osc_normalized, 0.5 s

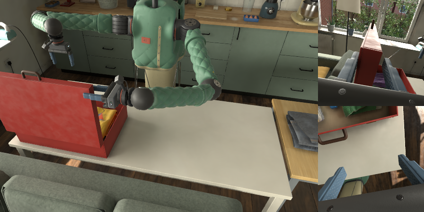R 575 -426 1073, 0 0 -100, 0 -100 0, 100. L 972 -54 1207, 2 -100 0, -100 -2 -4, 45. Base. Camera 1632 356 1739, -76 -16 -64, -21 98 1

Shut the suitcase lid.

[0.002, -0.001, -0.001, 0.000, 0.000, 0.000, -0.82, -0.148, 0.002, 0.001, 0.005, -0.126, -0.012, 0.18, 0.000, 0.000, 0.000]
